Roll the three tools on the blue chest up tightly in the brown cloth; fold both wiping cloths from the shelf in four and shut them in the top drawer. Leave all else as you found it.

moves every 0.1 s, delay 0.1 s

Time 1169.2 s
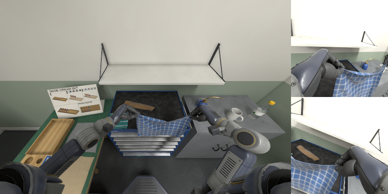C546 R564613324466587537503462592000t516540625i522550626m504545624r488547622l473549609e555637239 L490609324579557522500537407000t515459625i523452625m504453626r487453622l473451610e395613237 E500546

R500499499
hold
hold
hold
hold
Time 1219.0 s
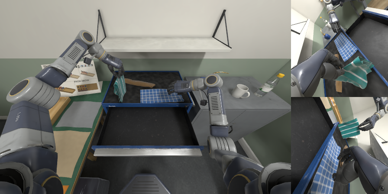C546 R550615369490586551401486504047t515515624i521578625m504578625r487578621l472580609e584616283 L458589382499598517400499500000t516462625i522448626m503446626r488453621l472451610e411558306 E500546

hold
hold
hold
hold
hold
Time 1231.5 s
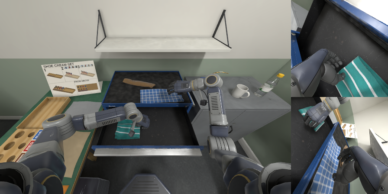C546 R550615370490586551401486504047t515515624i521578625m504578625r487578621l472580609e584616283 L492659332467591524406466500025t515473624i521433625m504433625r488433621l473432609e412596298 E500546

L502488499e501492505
L501484499500500499500
L498480498501500495500
L494478496503499490500
L489479495503499487500
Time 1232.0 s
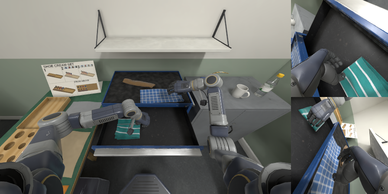C546 R550616370490586551401486504047t515515624i521578625m504578625r487578621l472580609e583616283 L492650331474593526404473499024t515473624i521434626m504434625r488433621l473431609e407594295 E500546

L484482494502500487500
L481484493502499488500
L481486493502499490500
L482489493502500492500e479501471
L484492494502500493500
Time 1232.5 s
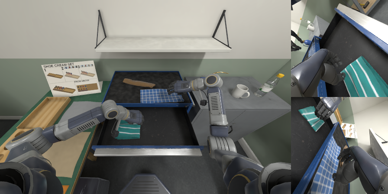C546 R550615370490586551401486504047t515515624i521578625m504578625r487578621l472580609e584616284 L484642328494595530400495497024t515473624i521434626m504434625r488433621l473431609e393596278 E500546

L489495496501499495500
L493497497
L497499498500500499500
hold
hold
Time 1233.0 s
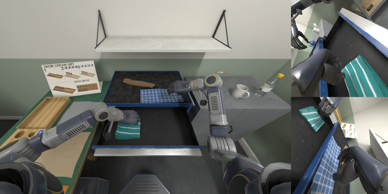C546 R550616370490586551401486504047t515515624i521578625m504578625r487578621l472580609e584616284 L480640327499595531400500497024t515473624i521434626m504434625r488433621l473431609e390597272 E500546

hold
L499499499500498500500t500507500i500493500m500493500r500493500l500493500
L497499500499496500500
L495500501499493499500
L493500502499489498500t500502500
L492500502498486497500
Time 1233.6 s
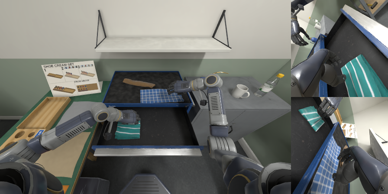C546 R550616370490586551401486504047t515515624i521578625m504578625r487578621l472580609e584616284 L478641328497596529401502485038t515480624i521427626m504427625r488426622l472424609e390599269 E500546

L491499503498484497500
L491500503498484497500
L491500504498484497500
L491500503497484498500
L491500503497484498500e503508493
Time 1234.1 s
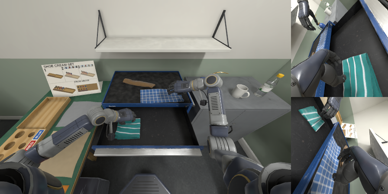C546 R550616370490586551401486504047t515515624i521578625m504578625r487578621l472580609e584616284 L473641330495597523411506456038t515480624i521427626m504427625r488426621l472424609e391604262 E500546

L490501503498484497500e503509490
L490502503498484497500e505511490
L491501503498484498500e507512492
L491501503498484498500e508511493
L491501503498484497500e508511493
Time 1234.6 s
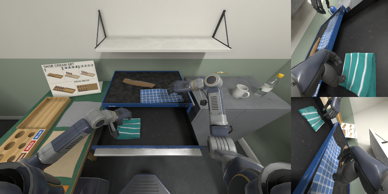C546 R550616370490586551401486504047t515515624i521578625m504578625r487578621l472580609e584616284 L467642332494598517429507430038t515480624i521427626m504427625r488426621l472424609e394610257 E500546

L490502503498484497500
L490502503498484498500
L491502503498484498500
L491503503498484497500
L490505503498484497500
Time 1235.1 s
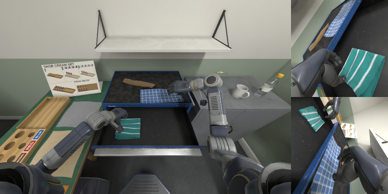C546 R550616370490586551401486504047t515515624i521578625m504578625r487578621l472580609e584616284 L462643334495599511455507411038t515480624i521427626m504427625r488426621l472424609e399617253 E500546

L490509502497484498500
L491514502497484498500
L491518503498484497500
L491521502498484497500
L492520502498485498500e512510493
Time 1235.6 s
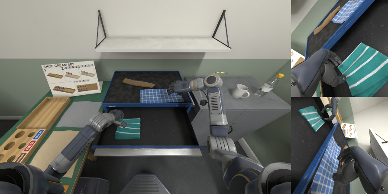C546 R550616370490586551401486504047t515515624i521578625m504578625r487578621l472580609e584616284 L457652336499600504485504401038t515480624i521427626m504427625r488426621l472424609e407624248 E500546

L493518501499488499500
L495512501499492499500
L497507500499495499500
L499503499
L499500499500499500500
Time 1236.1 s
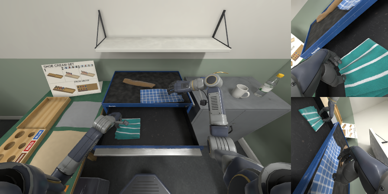C546 R550615370490586551401486504047t515515624i521578625m504578625r487578621l472580609e584616284 L454658337500600502500502400038t515480624i521427626m504427625r488426621l472424609e411626246 E500546

hold
hold
L501502499
L501505499
L502508499
L503509499
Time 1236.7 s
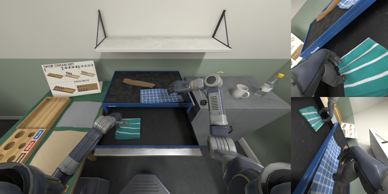C546 R550615370490586551401486504047t515515624i521578625m504578625r487578621l472580609e584616284 L455660337500600502500502400038t515480624i521427626m504427625r488426621l472424609e412627246 E500546

L502508499
L501505499
L501503499
L500501498
hold
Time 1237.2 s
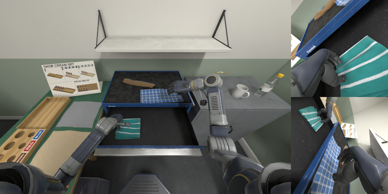C546 R550615370490586551401486504047t515515624i521578625m504578625r487578621l472580609e584616284 L456663337500600502500502400038t515480624i521427626m504427625r488426621l472424609e412627245 E500546

hold
hold
L500500498t501505501i501495500m500495501r500496500l500496500
L500500496t501515500i501485499m500485500r500487500l500487500
L500500496t501519500i501481499m500481500r500486500l500487500
L501500496t500518499i500483499m500482499
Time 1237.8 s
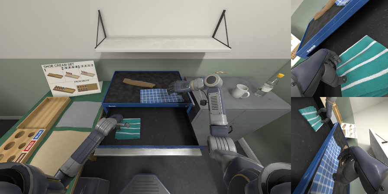C546 R550615370490586551401486504047t515515624i521578625m504578625r487578621l472580609e584616284 L456663336500600502500502400060t516490625i522415625m504415625r488416622l472413609e412627244 E500546

L501500496t500513499i500489499m500488499
L500500496t500507499i499496500
L500500496t500492501i499506501m500501501r500503500l500503500
L500500496t500475500i499515501m500508501
L500500496t502461496i500522500m500513500
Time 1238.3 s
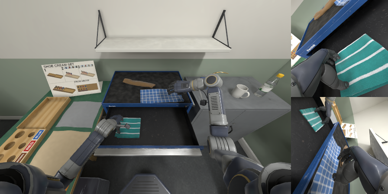C546 R550615370490586551401486504047t515515624i521578625m504578625r487578621l472580609e584616284 L456663334500600502500502400069t515493625i521412625m504407625r488414622l472413609e412627243 E500546

L500500496t502461493i500520499m500513499
L500500497t502475493i500517497m500514498r500509500l500507500
Lt500493498i500511498m500512499r500514500l500514500
Lt499505502i500505499m500509500r500515500l500514500
Lt499509504i500500501m500505501r500511500l500510500
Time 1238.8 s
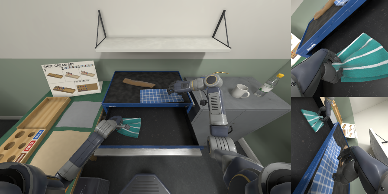C546 R550616370490586551401486504047t515515624i521578625m504578625r487578621l472580609e584616284 L456663333500600502500502400014t517460620i521435623m504427624r488427622l472426609e412627242 E500546

Lt499508503m500503501r500507500l500506500
Lt499507502i500499501r500504500l500504500
Lr500503500l500503500
Lt500504501l500502500
Lt500503501i500499500
Lt500503501
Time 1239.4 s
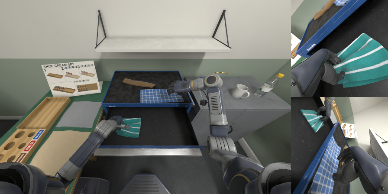C546 R550615370490586551401486504047t515515624i521578625m504578625r487578621l472580609e584616284 L456663333500600502500502400023t515470623i521434625m504430625r488435622l472433609e412627242 E500546

Li500499501
Lt500502501
Lr500501500
Ll500501500
Lr500502500l500502500
Li500501500m500501501
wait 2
Lt500499500m500501500l501501500
Lr500501500
Li500501500
Lm500501500
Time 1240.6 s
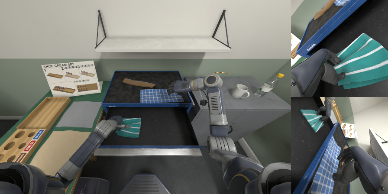C546 R550615370490586551401486504047t515515624i521578625m504578625r487578621l472580609e584616284 L456663333500600502500502400024t515472624i521434626m504431626r488438622l473436609e412627242 E500546

hold
L500498499m500501500l500501500
L500496499
L500492499m500501500r500501500
L500488499t500499500
L500486499i500501500
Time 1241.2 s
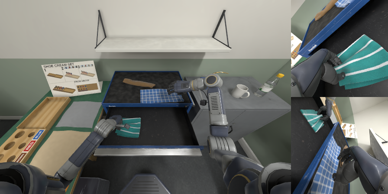C546 R550615370490586551401486504047t515515624i521578625m504578625r487578621l472580609e584616284 L456660333500600502500502400023t515472624i521435625m504433626r488439622l473437609e412627243 E500546

L500485499
L500486499t500507500i500493500m500495500r500490500l500490500
L500487499t500516500i500484500m500487500r500484500l501484501
L500490499t500522500i500478500m500481500r500477500l498477501
L500493499m500484500l500484500
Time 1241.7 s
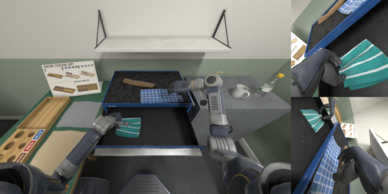C546 R550615370490586551401486504047t515515624i521578625m504578625r487578621l472580609e584616284 L456653333500600502500502400049t515485625i521421626m504421626r488424622l473420611e412627246 E500546

Lr500488500
Ll501496499
hold
hold
L498500498502500500500
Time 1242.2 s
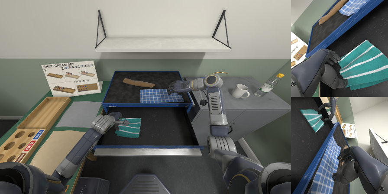C546 R550615370490586551401486504047t515515624i521578625m504578625r487578621l472580609e584616284 L456652334500600502500502400067t515494624i521412626m504412626r488412622l472410609e412627246 E500546

L496500498504500500500
L493501499507500500500
L489502499510500500500
L489504499513500500500e483488474
L491507498514500500500e480484477
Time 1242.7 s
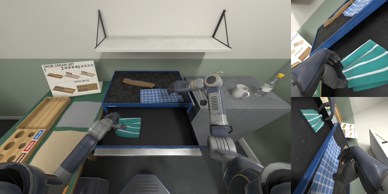C546 R550616370490586551401486504047t515515624i521578625m504578625r487578621l472580609e584616284 L452653334500598518500518402067t515494624i521412626m504412626r488412622l472410609e407624236 E500546

L494510498512500500500e487488481
L497512499508500500500e495494488
L500513499504500500500e497497496
L501512500e496498501
L500508500e496498504
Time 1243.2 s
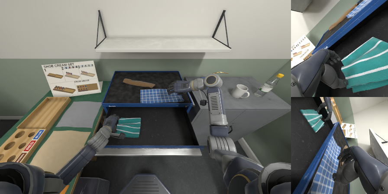C546 R550616370490586551401486504047t515515624i521578625m504578625r487578621l472580609e584616284 L450660335500595531500531405067t515494624i521412626m504412626r488412622l472410609e403620230 E500546

L500504499e495497504
L500502499
hold
hold
L499501499e497499502
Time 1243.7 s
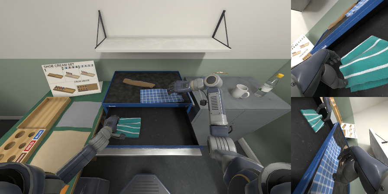C546 R550616370490586551401486504047t515515624i521578625m504578625r487578621l472580609e584616284 L450660335500595531500531405067t515494624i521412626m504412626r488412622l472410609e402619231 E500546

L499501498t500501500e494496503
L500501497e494495502
L500500495e494495501
L500500493e493495501
L500500493t500503500e493494500
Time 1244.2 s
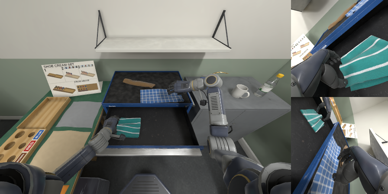C546 R550616370490586551401486504047t515515624i521578625m504578625r487578621l472580609e584616284 L450660333500595531500531405065t515493624i521412626m504412626r488412622l472410609e398616232 E500546

L500500493e494494500
L500501493t500503500e494494501
L500501493t500503500e493494501
L500500493e494494501
L501500493e494495501
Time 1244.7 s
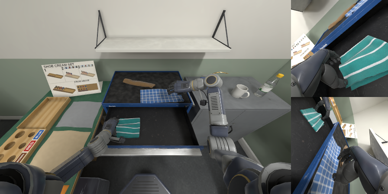C546 R550616370490586551401486504047t515515624i521578625m504578625r487578621l472580609e584616284 L450660329500595531500531405066t515493624i521412626m504412626r488412622l472410609e394613233 E500546

L501501493t501504500e494494502
L500501493e494494502
L500501494e494494503
L500501496e495495505
L500501497e496496505
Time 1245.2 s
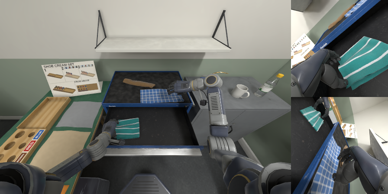C546 R550616370490586551401486504047t515515624i521578625m504578625r487578621l472580609e584616284 L451660327500595531500531405067t515494624i521412626m504412626r488412622l472410609e391609234 E500546

Le497498503
hold
Lt500504500
hold
Rt500504500i500496500m500496500r500496500l500495500
R498499497t500505500m500495500r500495500
R495499494499500501500i500496500r500495500l500495500
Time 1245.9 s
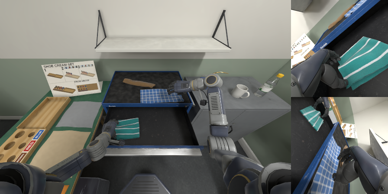C546 R550615370490586551401486504044t515517624i521576625m504576625r487576621l472577609e584617284 L451660326500595531500531405067t515494625i521412626m504412626r488412622l472410609e390608235 E500546

R490500491498500501500t500504500i500496500m500495500r500495500l500495500
R485500487497499501500i500496500m500495500r500495500l500495500 L500501499
R479501482496498502500t500503500i500496500m500495500r500495500l500495500
R474502479496498503500t500503500i500496500m500495500r500495500l500495500
R469504477495498503500i500496500m500495500r500495500l500495500
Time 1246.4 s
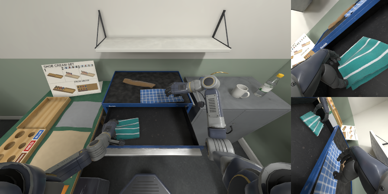C546 R542616363486588546401483503032t515522624i521570625m504568625r487568621l472570609e580620281 L451660326500595530500530405067t515495625i521412626m504412626r488412622l472410609e390608235 E500546

R466506476494498503500t500503500i500496500m500495500r500495500l500495500
R465507478494498504500t500503500i500496500m500495500r500495500l500495500
R465508480494498504500t500503500i500496500m500495500r500495500l500495500 Lt499503499
R464509483494498504500t500503500i500496500m500495500r500495500l500495500
R462511486493498504500t500504500i500496500m500495500r500495500l501495500 Lt499502499
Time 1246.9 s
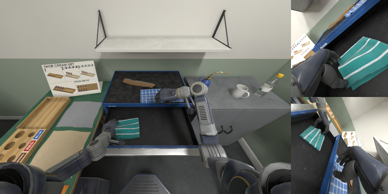C546 R522620351479591535403477501021t515526624i521563625m504560625r487560622l472562609e573625278 L451660326500595530500530405068t515495624i521412626m504412626r488412622l472410609e390608235 E500546

R462512489494498504500i500496500m500495500r500495500l501495500
R462514492495498503500t500504500i500496500m500495500r500495500l500495500 Lt500502500
R462517494496498503500t500504500i500495500m500495500r500495500l500495500
R463520495496498503500t500504500i500495500m500495500r500496500
R465522496496499502500t500504500i500495500
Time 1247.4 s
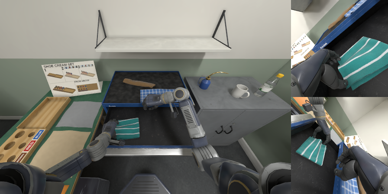C546 R501629346472593524404471500008t515532624i521557625m504553625r487552622l472554609e566627277 L451660326500595531500531405068t515495624i521412626m504412626r488412622l472410609e390608235 E500546

R467523496497499502500t500504500i500495500 Lt500501501
R467525496497499503500t500504501i500496500e492501500
R467525497497499503500t500504501i500497500
R468525498497499502500t500505500
R469526499497499502500t500506500
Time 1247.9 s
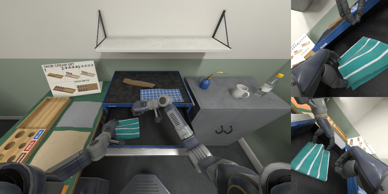C546 R481643344468593517405468500000t515537625i521551626m504550625r487551622l472553609e561627278 L451660326500595531500531405067t515494625i521412626m504412626r488412622l472410609e390608236 E500546

R471525500498499502500t500506498i500497499m500499499
R474523500t501510497i499494498m500498499
R479519500t501507497i499495498
R485514500t500504499i500497499m500499500 Lt500502499
R491509499i500497499
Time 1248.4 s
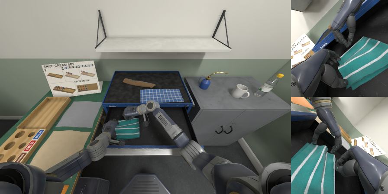C546 R467656344467593513406466500000t515541624i521551626m504549625r487551622l473553609e555626281 L451660326500595530500530405067t515494625i521412626m504412626r488412622l472410609e391608235 E500546

R495505499
R498502499t501503499
R500500500i500497499m500500499
hold
hold
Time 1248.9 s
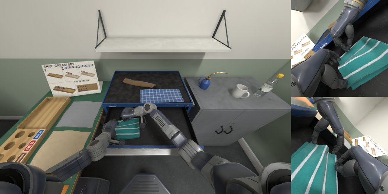C546 R464658345466593514406466500000t515541624i522551626m504550624r487551622l473553609e554626281 L451660326500595530500530405067t515495624i521412626m504412626r488412622l472410609e391608235 E500546

R501499499t501504499
Ri499497499
hold
R502499499 Lt499501501
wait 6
Lt500501499
hold
hold
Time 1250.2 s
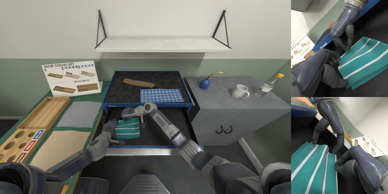C546 R465658345466593514406466500000t515541624i521551626m504550624r487551622l473553609e554626281 L451660326500595530500530405067t515494624i521412626m504412626r488412622l472410609e391608235 E500546

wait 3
Rt500503499i500497499
hold
hold
Rm500499500
hold
R500500499 Lt499502501
R499502499t501504499
R497504498
R495506498
R495508497
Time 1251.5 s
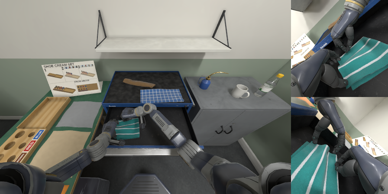C546 R463660344466593514406466500000t515541624i521551626m504550625r487551622l473553609e553626281 L451660326500595530500530405067t515494625i521412626m504412626r488412622l472410609e391608235 E500546

R495507498
R496506498t501504498i499495498m500497500r500496500l500496500 Lt500502499
R497503498t501510496i499492497m500496499
Rt502514494i499490496m500495498
R500501499
